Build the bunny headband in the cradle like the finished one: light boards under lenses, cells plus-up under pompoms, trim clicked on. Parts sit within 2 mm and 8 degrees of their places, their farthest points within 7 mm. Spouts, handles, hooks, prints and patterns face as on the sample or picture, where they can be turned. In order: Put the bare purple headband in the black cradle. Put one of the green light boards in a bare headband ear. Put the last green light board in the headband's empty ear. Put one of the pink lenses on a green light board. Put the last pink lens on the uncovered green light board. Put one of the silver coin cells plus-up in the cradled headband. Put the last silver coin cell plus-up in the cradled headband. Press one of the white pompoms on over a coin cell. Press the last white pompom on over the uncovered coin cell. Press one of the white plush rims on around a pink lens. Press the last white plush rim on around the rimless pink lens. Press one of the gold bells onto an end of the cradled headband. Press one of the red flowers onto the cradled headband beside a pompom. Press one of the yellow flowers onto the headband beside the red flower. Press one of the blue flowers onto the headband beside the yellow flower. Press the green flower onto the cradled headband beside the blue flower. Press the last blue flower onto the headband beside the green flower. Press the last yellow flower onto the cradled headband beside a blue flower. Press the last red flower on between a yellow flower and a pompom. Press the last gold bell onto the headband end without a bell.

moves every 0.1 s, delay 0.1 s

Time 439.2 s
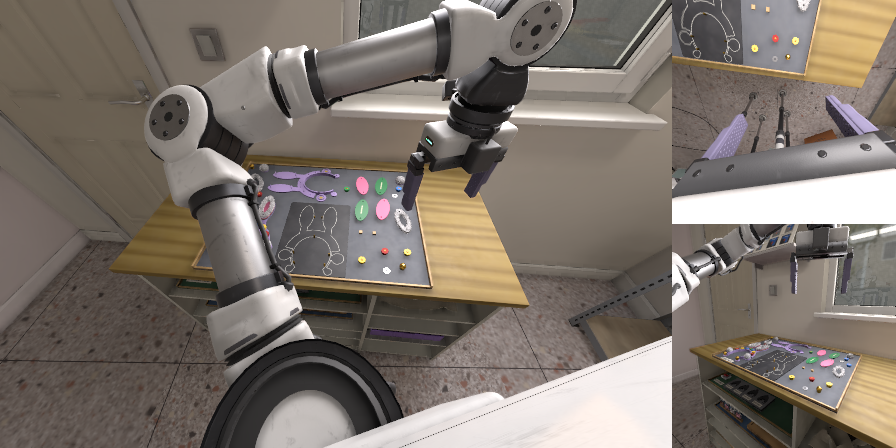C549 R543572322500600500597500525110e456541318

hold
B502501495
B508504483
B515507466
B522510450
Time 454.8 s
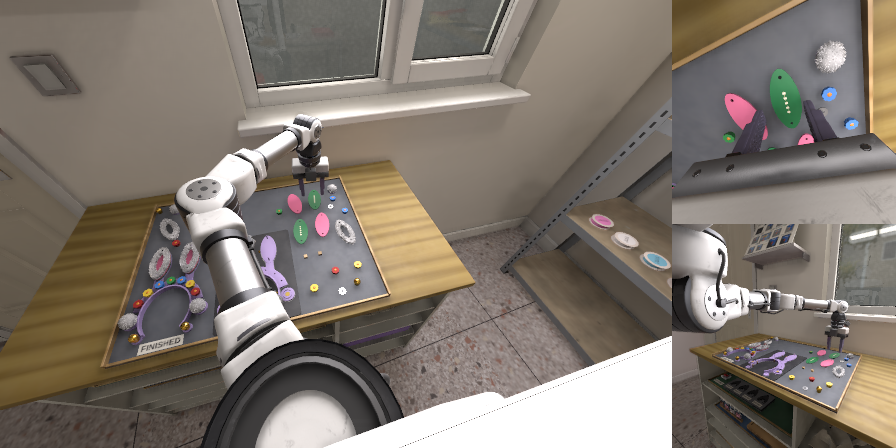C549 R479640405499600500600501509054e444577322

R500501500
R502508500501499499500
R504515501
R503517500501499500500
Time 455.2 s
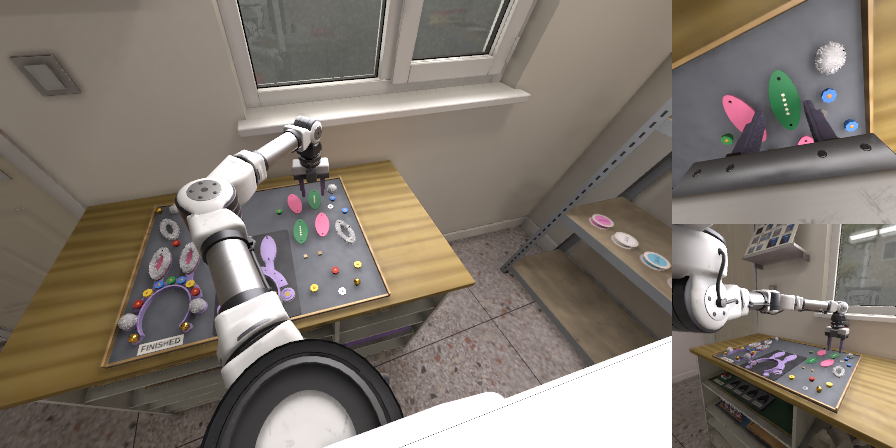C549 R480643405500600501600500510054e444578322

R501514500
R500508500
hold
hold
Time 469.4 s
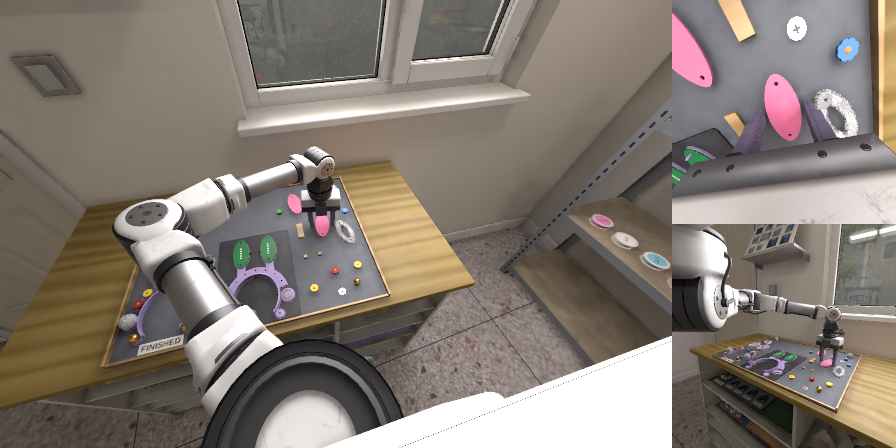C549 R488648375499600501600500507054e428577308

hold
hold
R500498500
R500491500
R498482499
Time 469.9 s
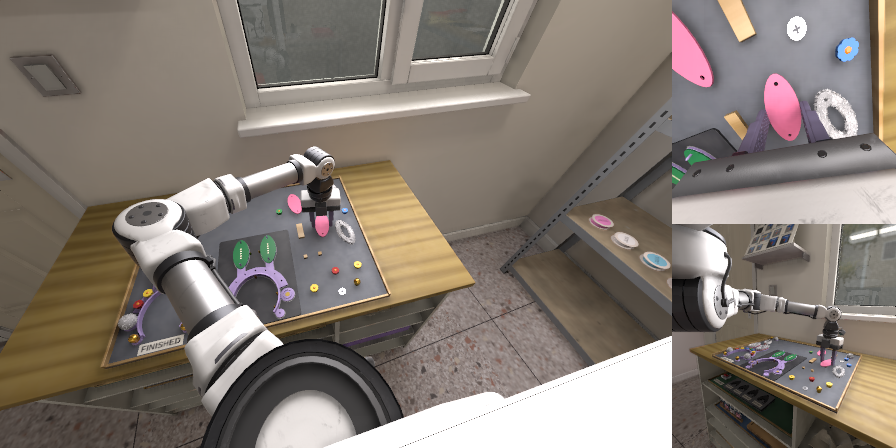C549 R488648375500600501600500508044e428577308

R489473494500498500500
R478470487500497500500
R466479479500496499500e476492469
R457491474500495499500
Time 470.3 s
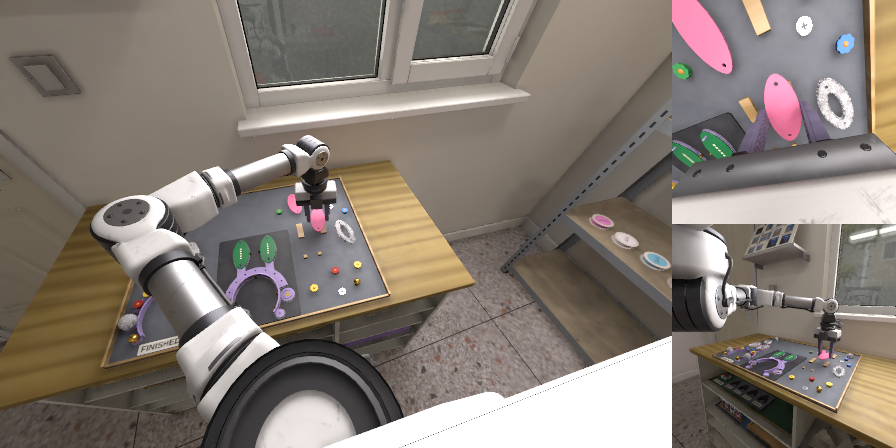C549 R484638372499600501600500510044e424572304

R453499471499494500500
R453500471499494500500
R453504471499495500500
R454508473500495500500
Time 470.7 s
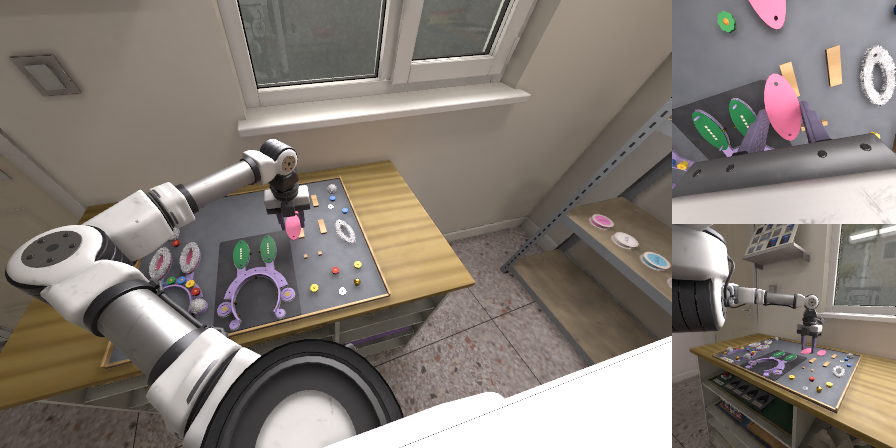C549 R465636361500600501598500517044e413571287

R463511478500496501500
R475511484500497501500
R488507492500498500500
R495502497
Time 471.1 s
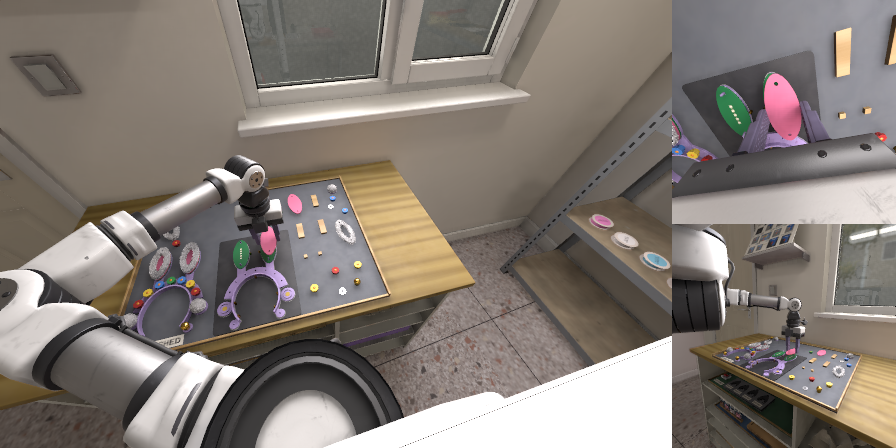C549 R449640351500600501597500523044e407572271

R499500500
hold
hold
hold
R501506500
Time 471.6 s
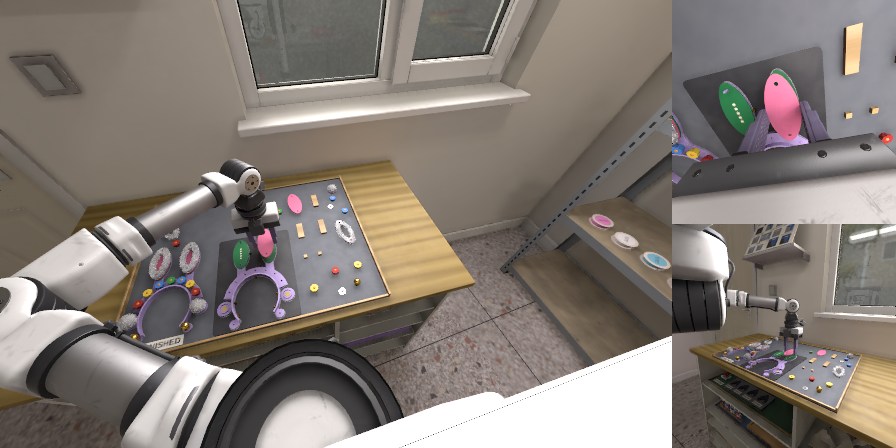C549 R448640351500600501597500524044e407572271

R501511500
R501512500
R500510500
R500508500
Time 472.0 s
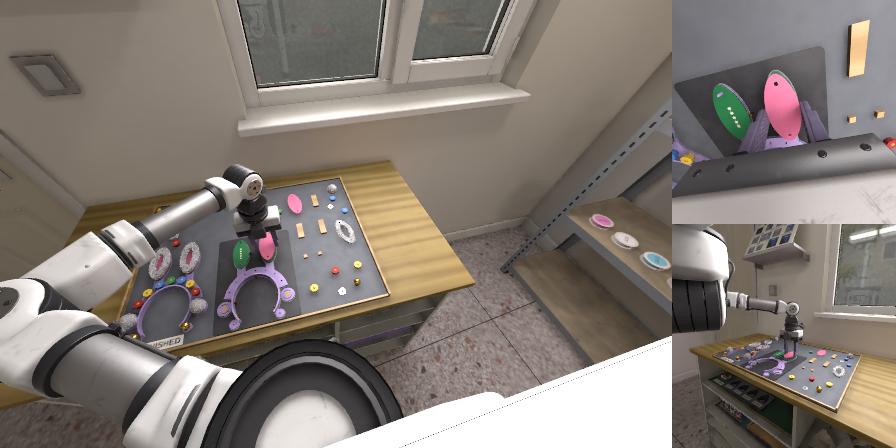C549 R449644351500600500597500524044e407574271

R500508500
hold
hold
hold
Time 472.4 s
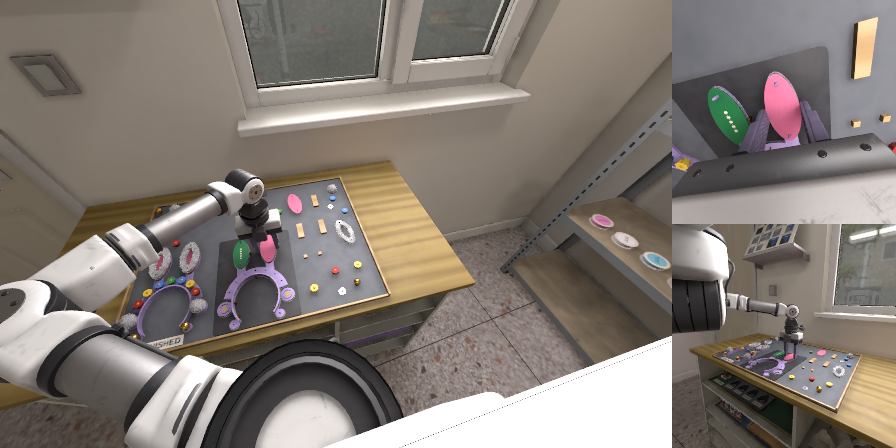C549 R448647351500600501597500524044e407575271

R500500500500500500510
hold
hold
hold
R500496500
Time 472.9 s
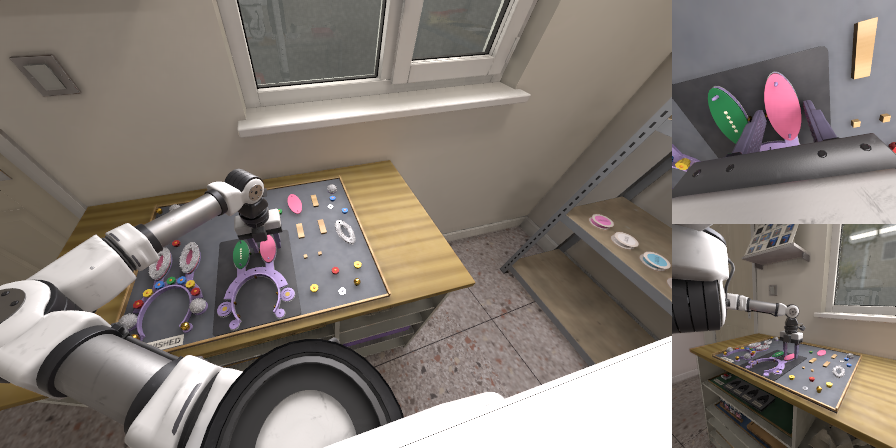C549 R448647351500600501597500524054e407575271

R500489500
R501480505
R504473515500499500500
R508476527500498500500
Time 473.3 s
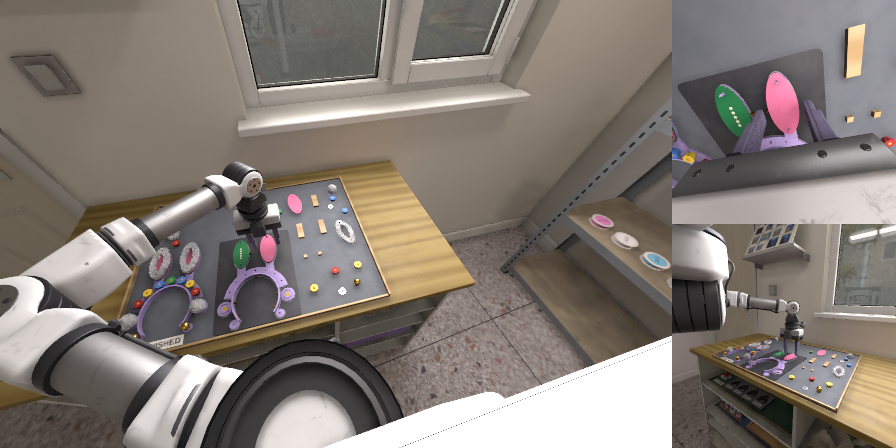C549 R449641353500600501597500524054e407573272

R512488538500497500500
R513498544499497500500
R513501546500497500500
R514501547500497500500
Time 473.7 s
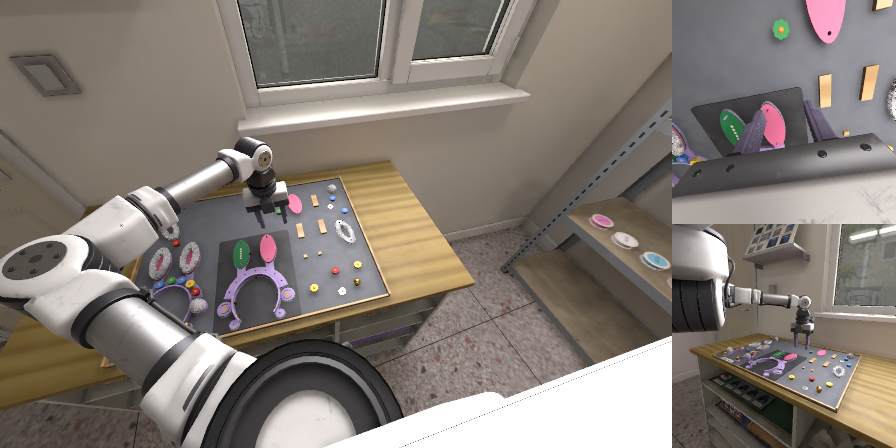C549 R454636369500600500596500528054e412571285

R514501547501496500500
R514503547501496501500
R513506546501496501500
R512508540500497500500
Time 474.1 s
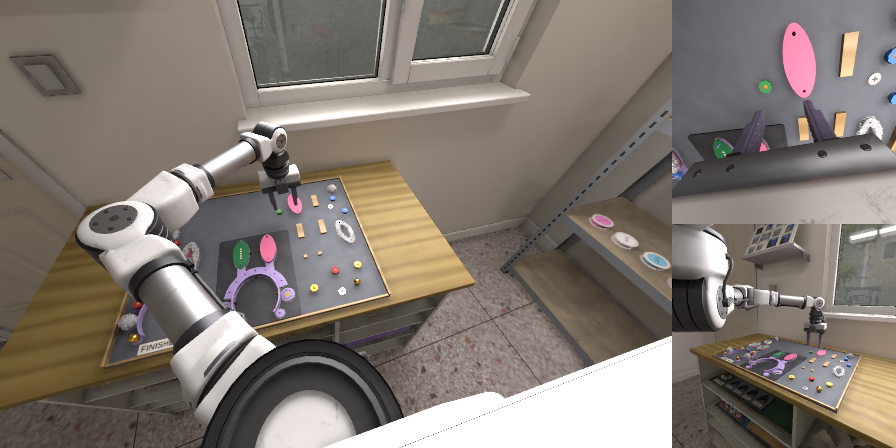C549 R460636388500600501594500533054e423572302

R509509531500498500500
R506507520
hold
R500501502
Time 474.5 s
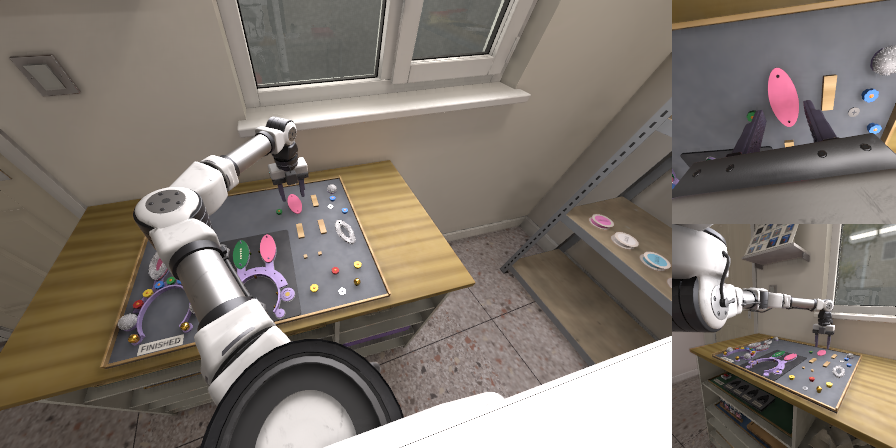C549 R464639400500600500593500535054e434575313

hold
hold
R500509500
R500518500
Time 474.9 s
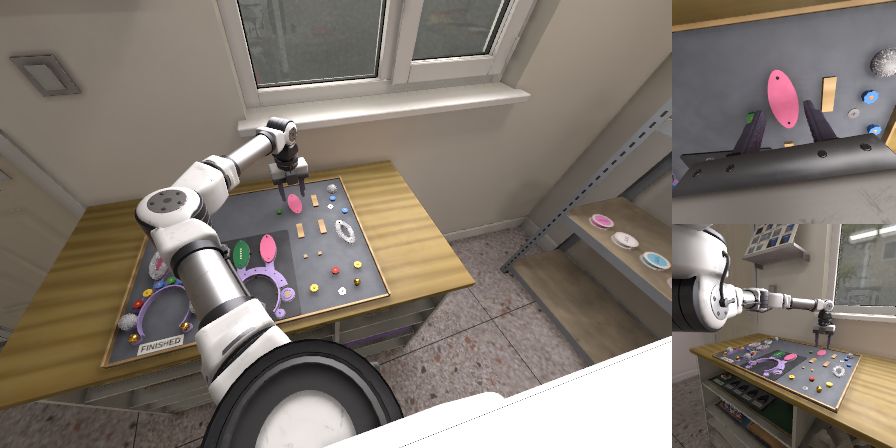C549 R463639400500600501594500535054e434576314

R500521500
R500516500
R500509499
hold
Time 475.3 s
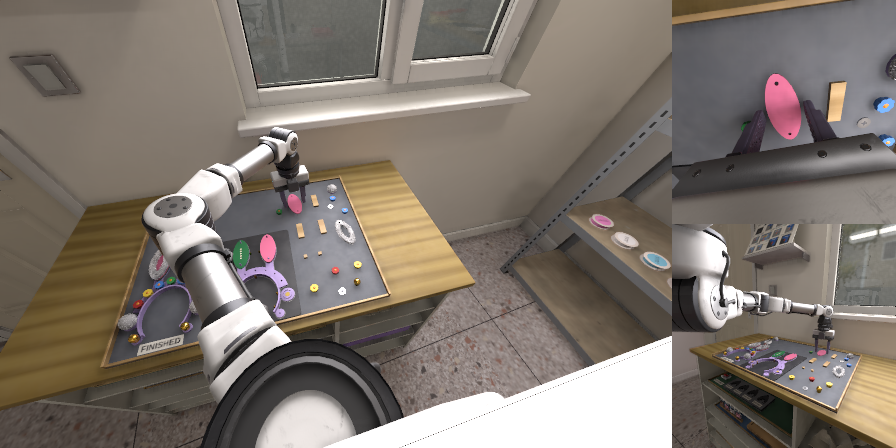C549 R463647400500600501593500535054e434579314

R500500500
hold
R500500500500500500481
hold
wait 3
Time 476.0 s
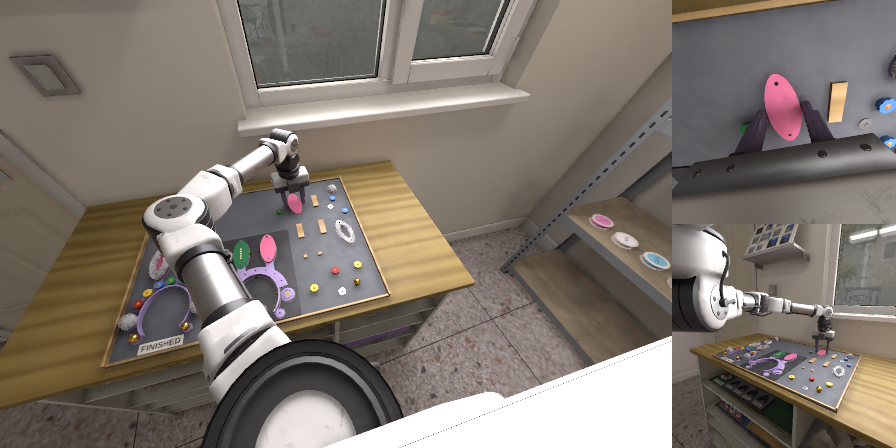C549 R463647400500600501593500536044e434580314

hold
R500498500
R500491500
R499483499
R494473493
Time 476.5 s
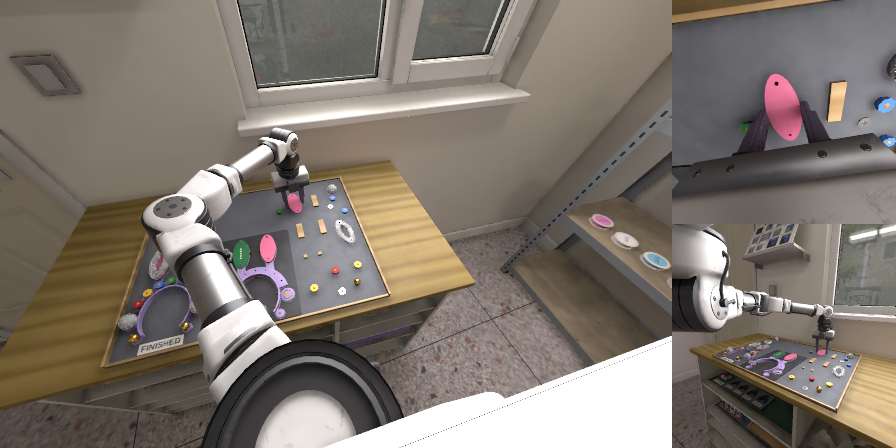C549 R463646399500600501593500535044e434579314

R489469483500501500500
R482477471500502500500
R476491462500503500500
R473498457
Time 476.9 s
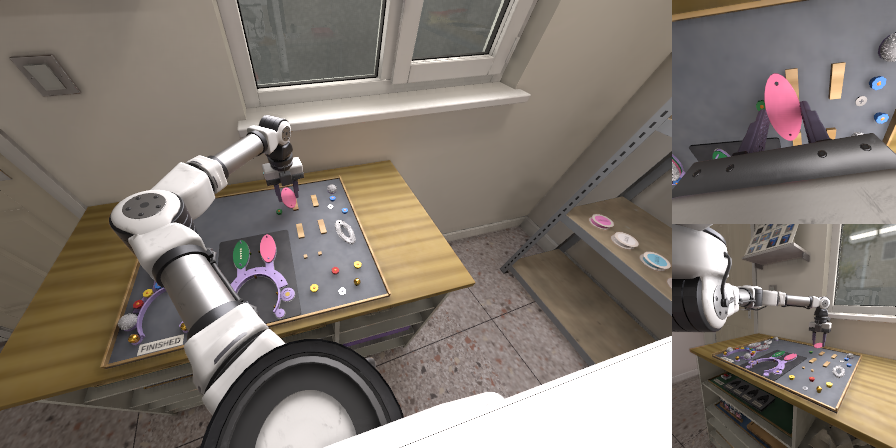C549 R459635393500600501594500534044e427573307

R473500456500503499500e470501458
R473499456500503499500
R473500457499503500500
R473500457499503500500
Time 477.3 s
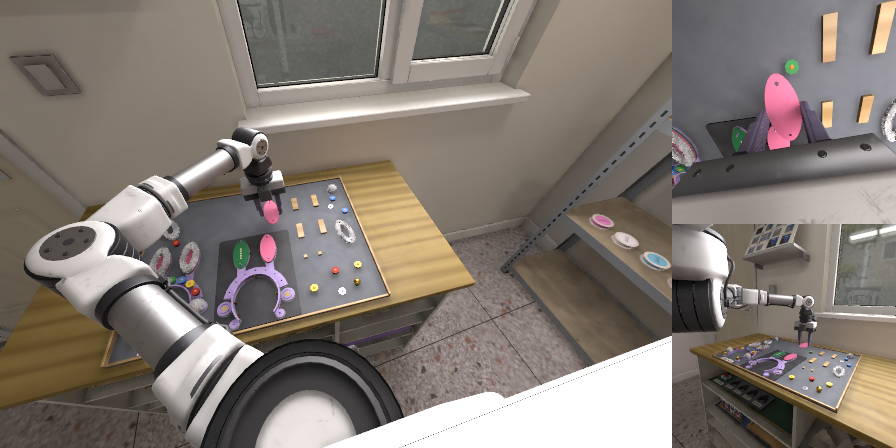C549 R448635375500600502595499530044e415572289

R473501457499503500500
R473504457500503500500
R475508459
R480512467499502500500
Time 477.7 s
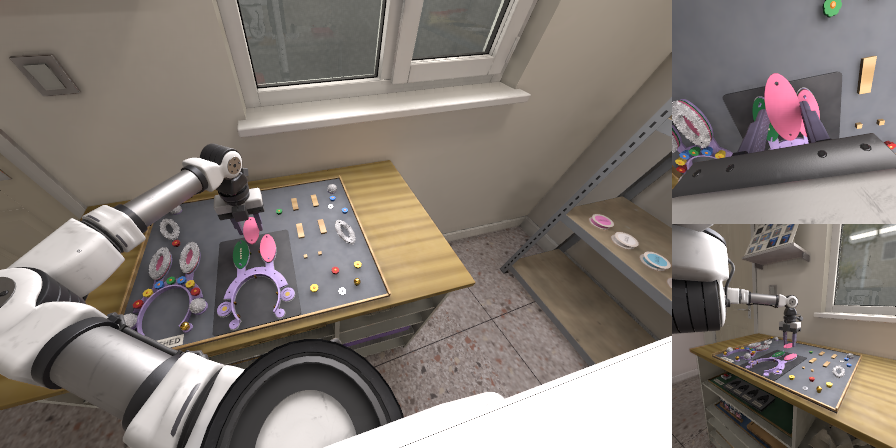C549 R436636357500600501596500526044e407571271

R486512477
R493508489
hold
R499500500
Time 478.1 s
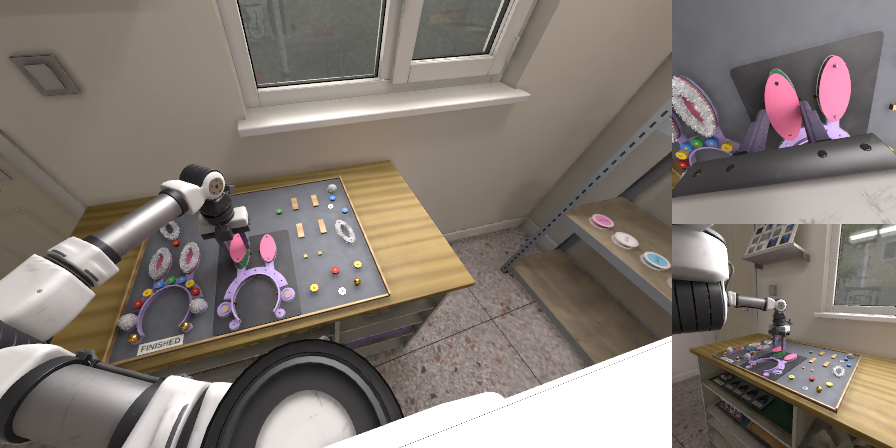C549 R430640347500600500597500525044e404572260

hold
R500501500
R500506500
R500511500
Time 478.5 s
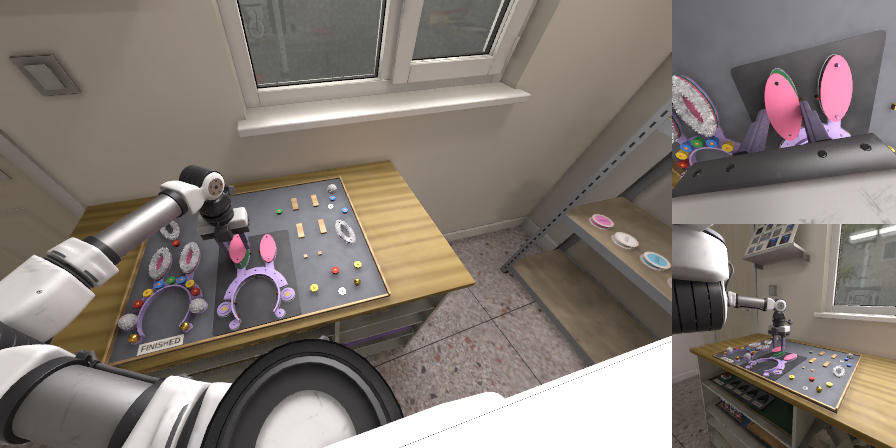C549 R430641347500600500597500525044e404573260

R500512500
R500509500
R500508500
R500508500
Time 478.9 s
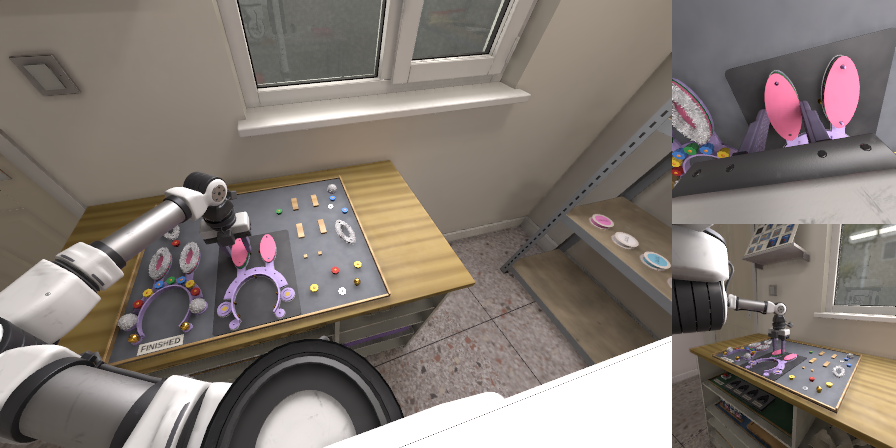C549 R429645347500600500597500525044e404575260

hold
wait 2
R500500500500500500510
hold
hold
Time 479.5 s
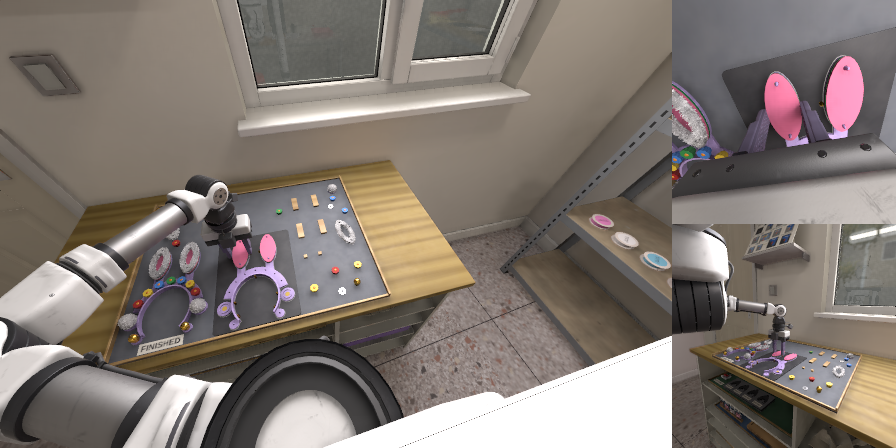C549 R429647347500600500597500525044e404576260

hold
hold
hold
R500495500
R500485500
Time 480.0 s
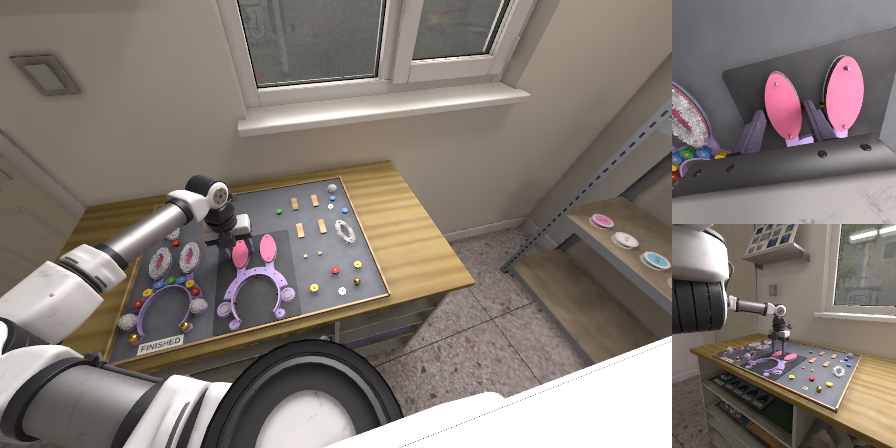C549 R429646347500600500597500525054e404576260

R500482500
R500489500
R500497499
hold
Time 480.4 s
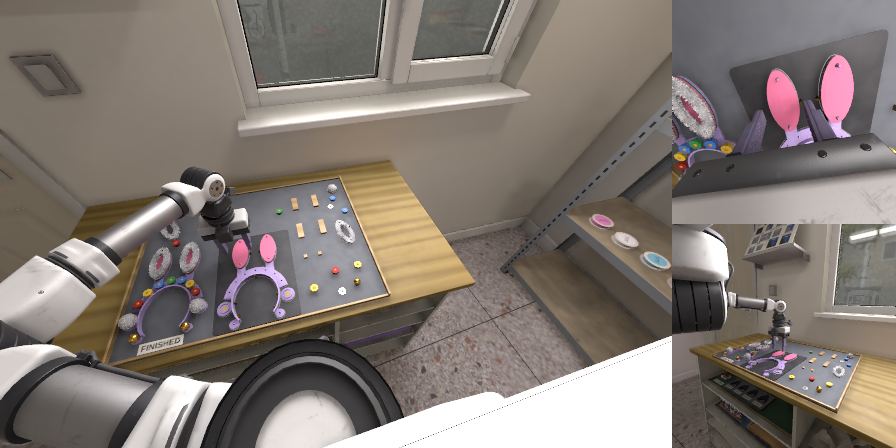C549 R430641346500600500597500525054e404573260

hold
R501492502500500500474
R505485505
R519485516
R533491526
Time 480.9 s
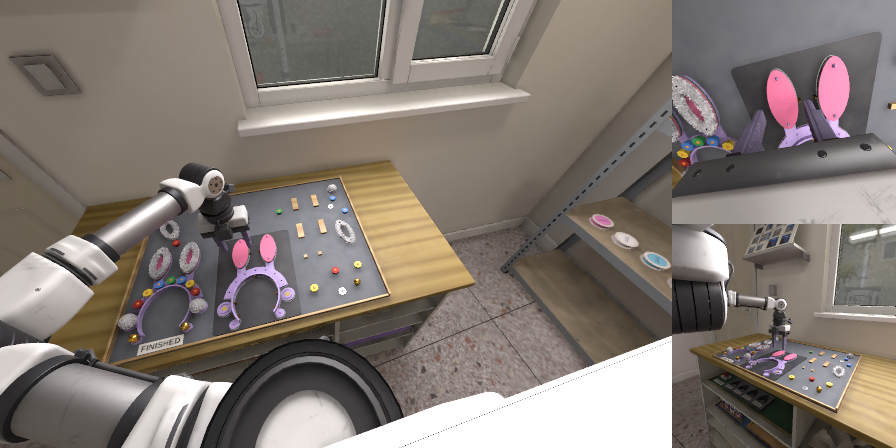C549 R430638347500600500597500525054e405571261

R540497532500501500500
R541499533
R541500533
R541501533
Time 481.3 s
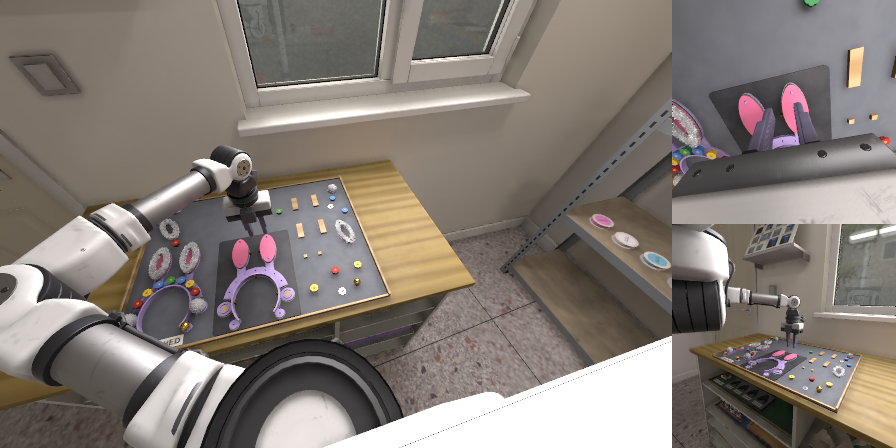C549 R445636359500600500597500524028e409570276

R541501533
R542500532501501500500
R542500532
R541501533
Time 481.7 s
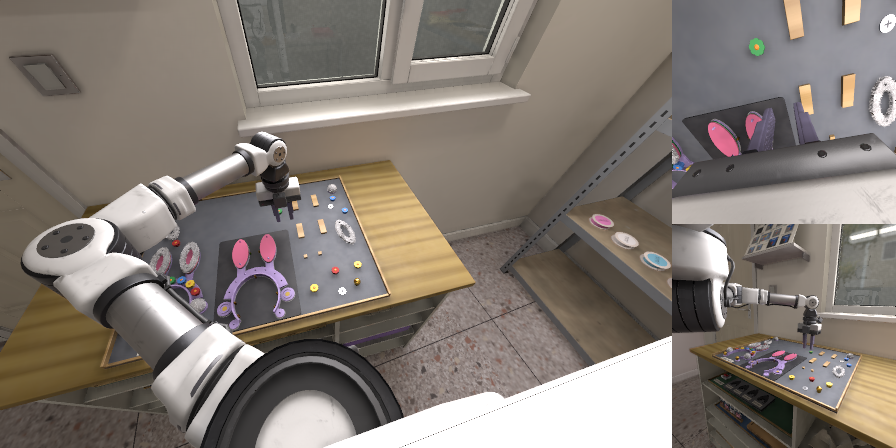C549 R465636374500600501597500523028e420571298

R540501533
R541501533500501500500
R541504532
R540507531
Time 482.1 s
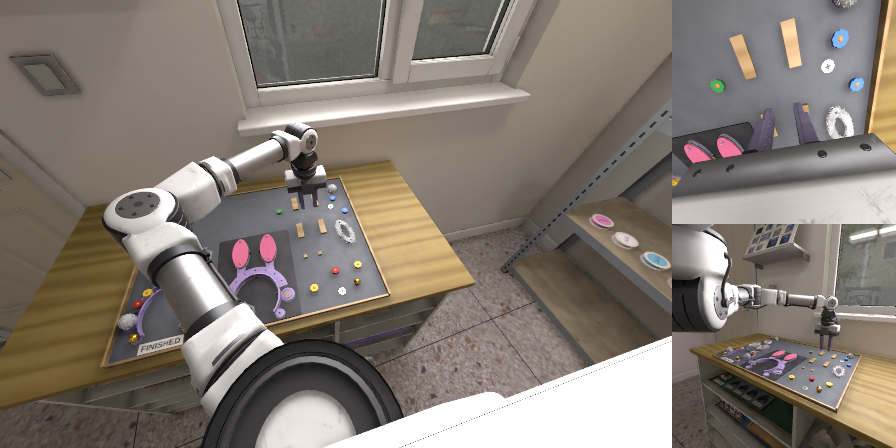C549 R480636386500600501597500523028e430572310

R532509525
R522509518
R511506510
hold
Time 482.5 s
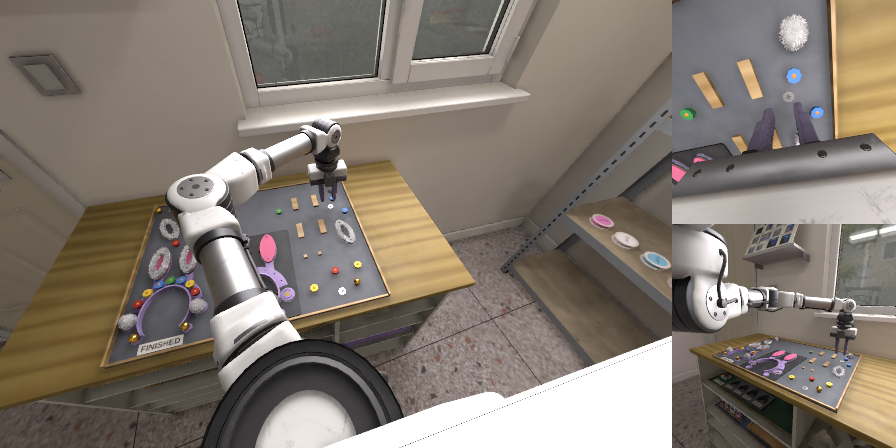C549 R494639397500600501598500522028e445575322

hold
hold
hold
R500506499500502500500
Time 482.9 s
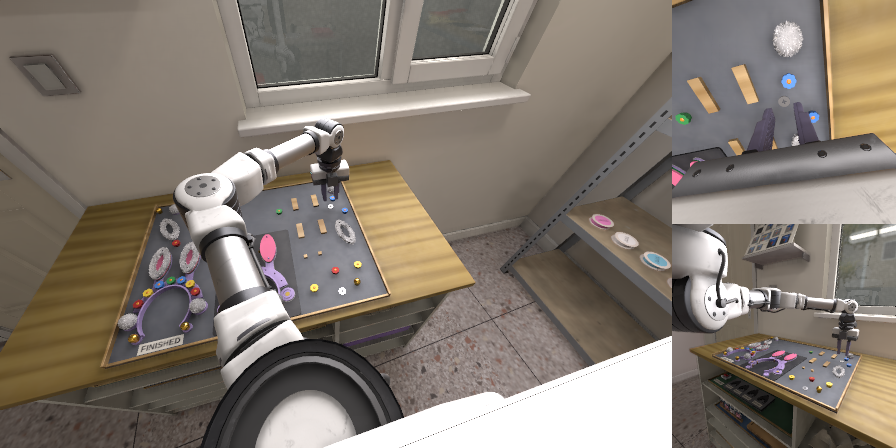C549 R495639398500600501598500522028e445575322

R500513499500503500500
R500516499500504500500
R500515500500503500500
R501515500500502500500
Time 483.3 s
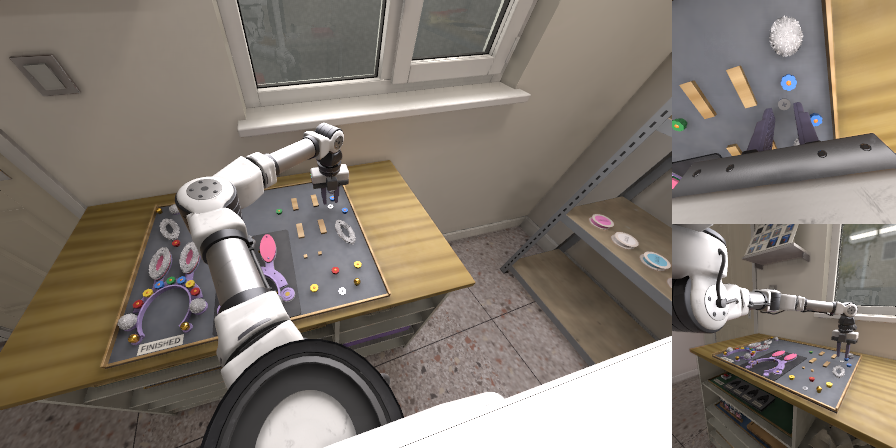C549 R495644397500600501598500519028e444577322

R501514500
R500509499
hold
hold
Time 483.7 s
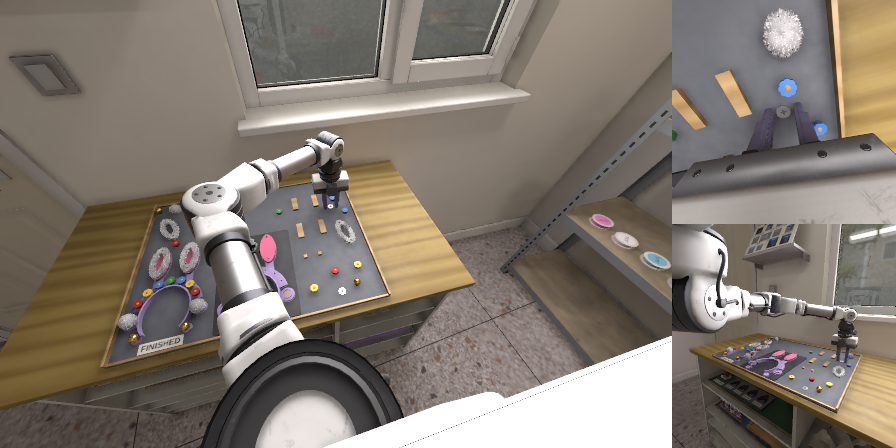C549 R495649397500600501599500517028e445580322

hold
R500500501500500500481
hold
R500500500
hold
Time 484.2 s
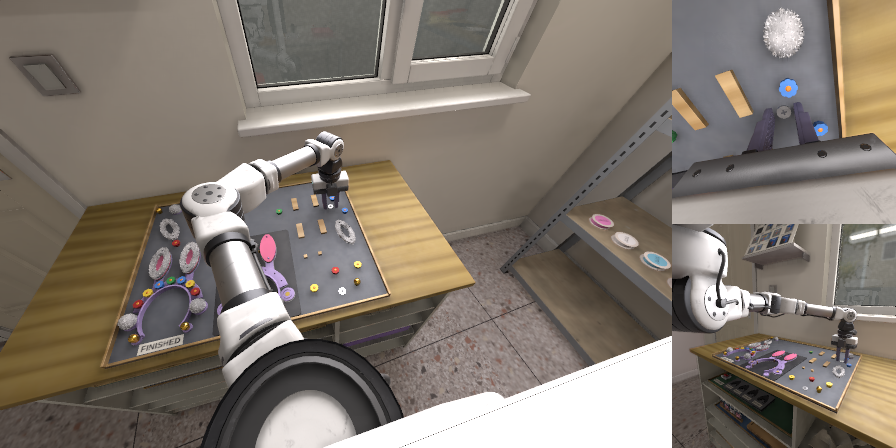C549 R495649398500600501599500517028e445580322

hold
hold
R500498500
R500491500
R500482499
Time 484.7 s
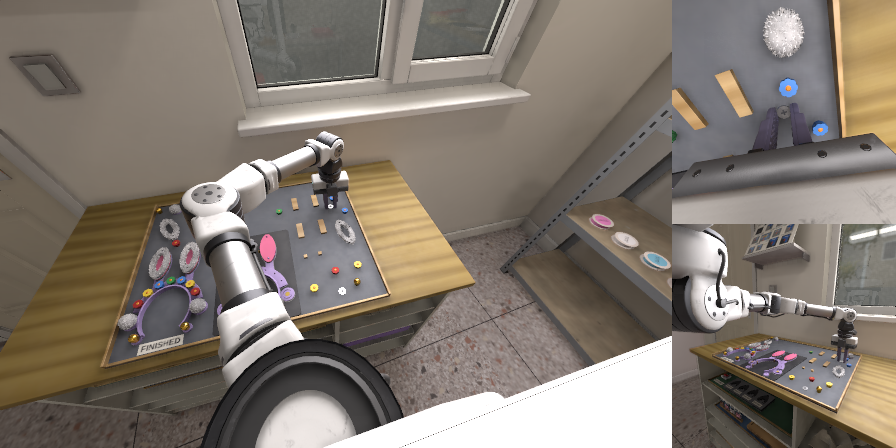C549 R495649397500600501599500517018e445580322

R497470493500496500500
R494463485500492500500
R490472471500484500500e475485480
R486488457499477500500e467493473
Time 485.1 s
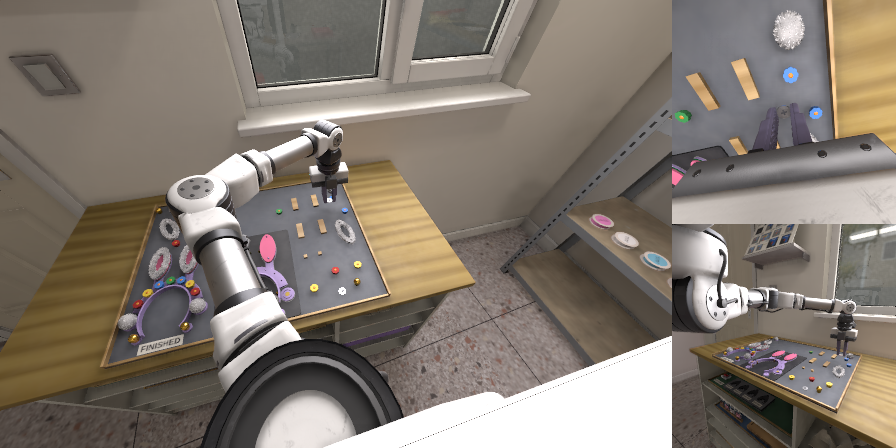C549 R494638394500600502597500522018e441573319

R484498450499473500500e464496468
R484500449500472499500e465492464
R484501449500472499500e468493463
R483500449499472500500
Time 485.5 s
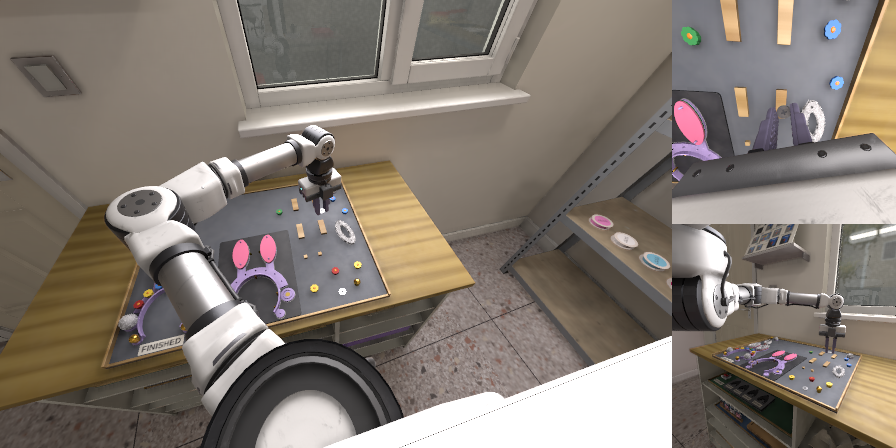C549 R487635373500600502581499559018e424569303

R483499449499472500500
R484500448499473499500
R484500449499473499500
R483500449499472500500
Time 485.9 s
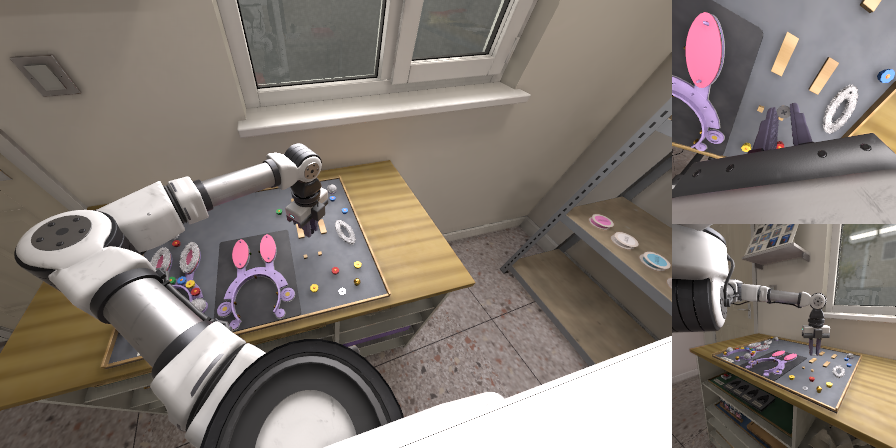C549 R480635354500600501556499583018e416567290

R483500449499472500500
R484500450500473500500
R484504450500473500500
R485509452499474500500
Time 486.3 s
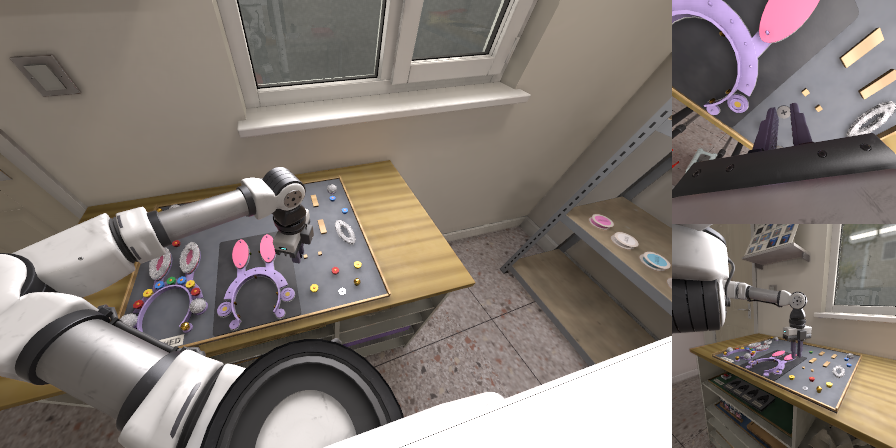C549 R473635333499600501520499598018e408564271

R488513462499479499500
R492513474500486499500
R496508486500493500500
hold
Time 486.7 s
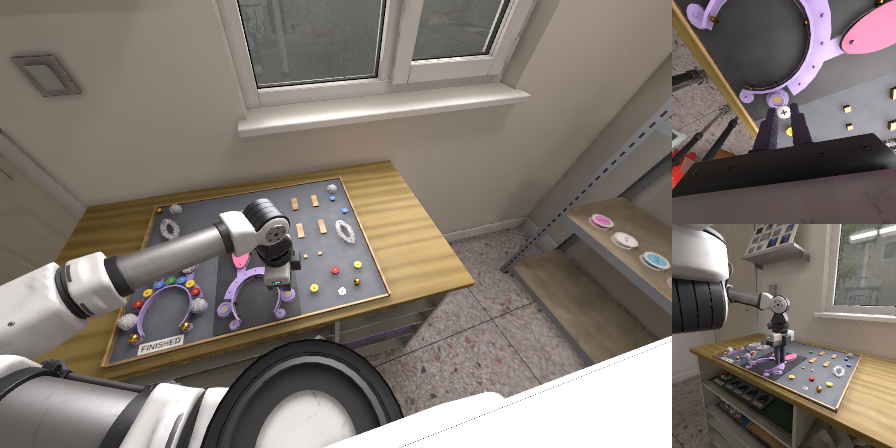C549 R468641316500600500488500599018e404564253

R500500500
hold
hold
hold
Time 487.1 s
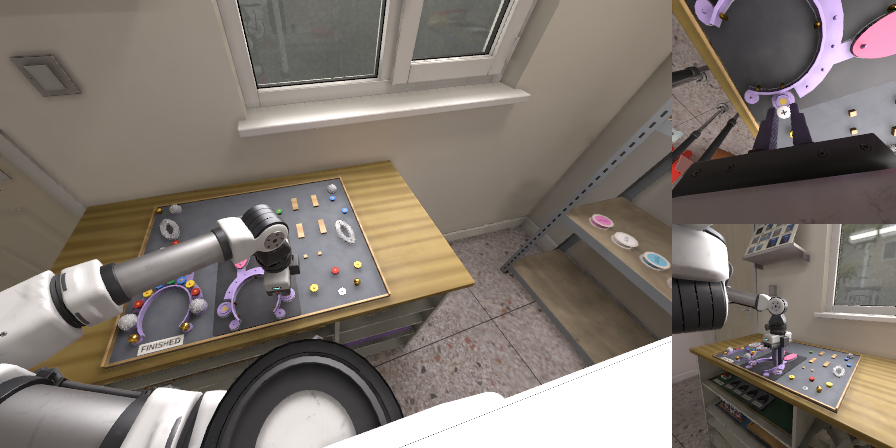C549 R467641315500600500488500599018e405564253

R500510500
R500520499
R500519499
R500511500
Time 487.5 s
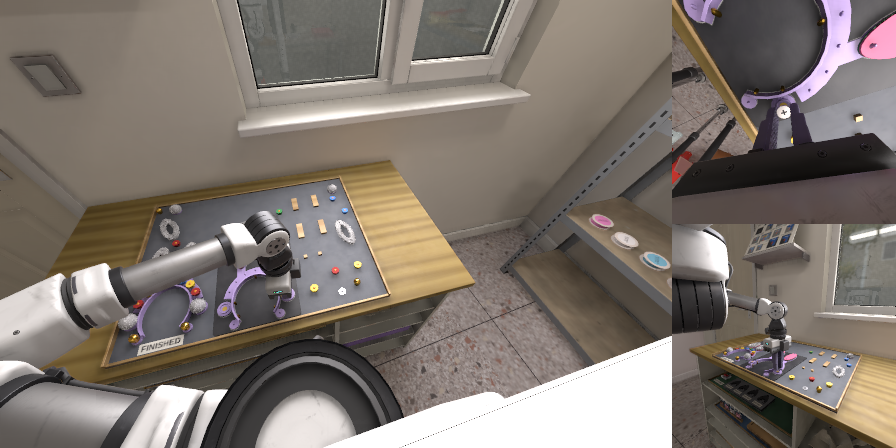C549 R467646315500600500488500599018e404567254

hold
R500501500
hold
hold
R500500500
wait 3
R500500500500500500510
R500500500500500500506
hold
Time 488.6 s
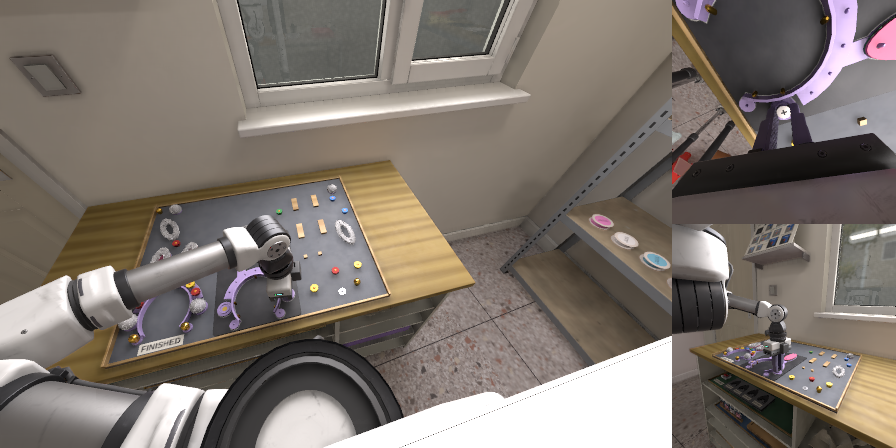C549 R467647315500600500488500599018e404567254

hold
hold
hold
R500499500
R500496500
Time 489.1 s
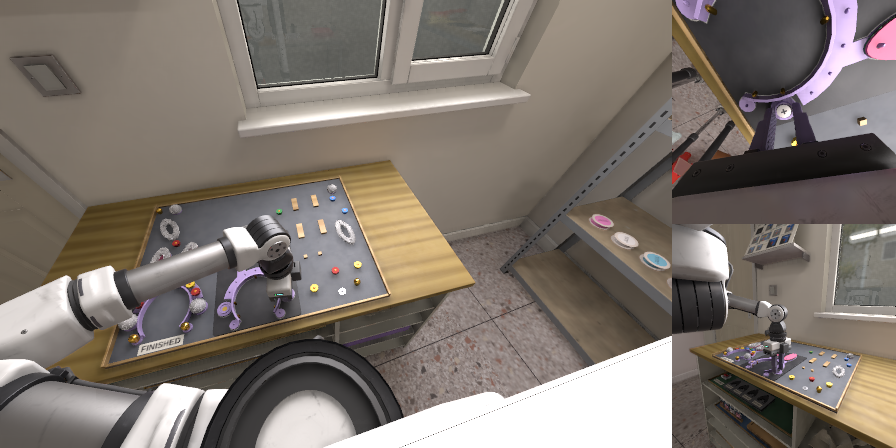C549 R467647315500600500488500599024e404567254

R500495500
hold
R500499500499500500500
hold
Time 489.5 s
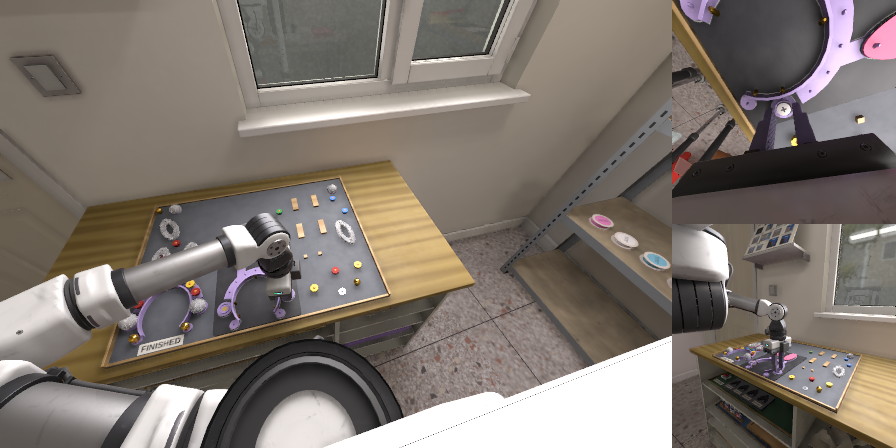C549 R467646315500600500488500599024e404567254

hold
R500500500500500500484
hold
hold
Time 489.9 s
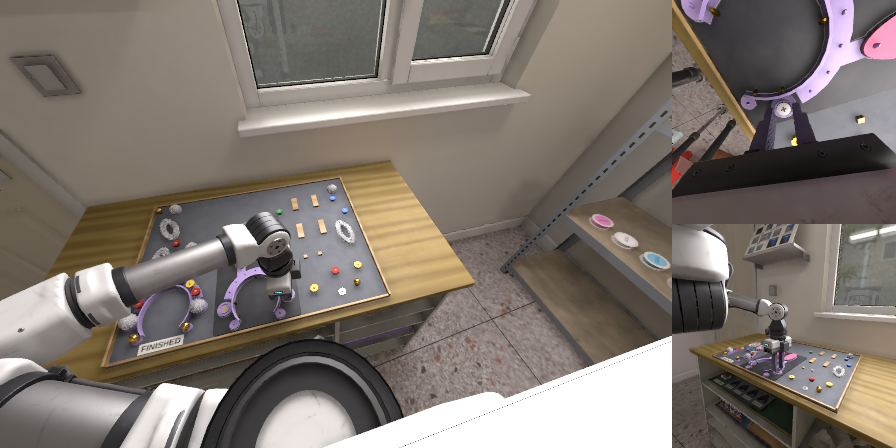C549 R467646315500600500488500599024e404566254

hold
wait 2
R500501500
R499504500
R499506500
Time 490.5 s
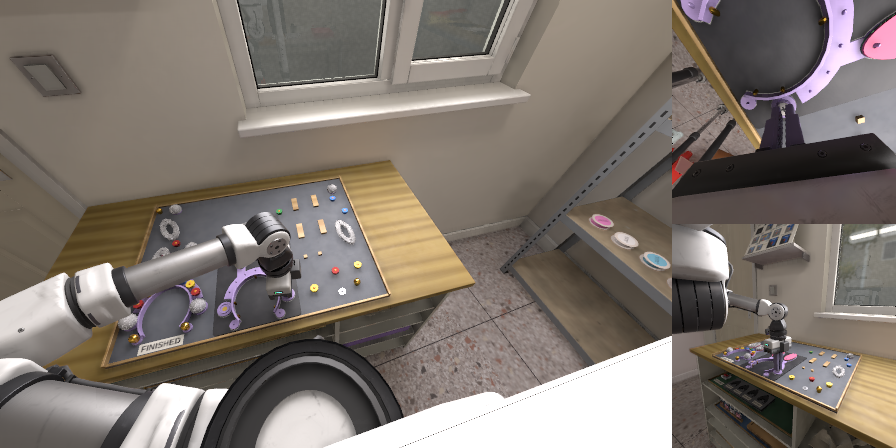C549 R467646315500600500488500599006e404567254

R499508500
R500508500
hold
R500506500
